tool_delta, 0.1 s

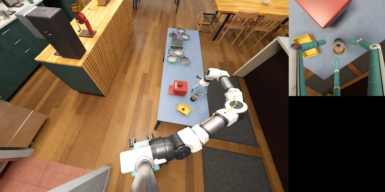R 551 925 541, 0 100 0, 99 0 14, 79, tips 0 -46 199, 40 23 199, -40 23 199. Base. Camera 1087, -1 88 47, 100 1 0

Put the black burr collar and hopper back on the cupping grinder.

R480522528499500483501t500500500i500500500m500500500 B500500500
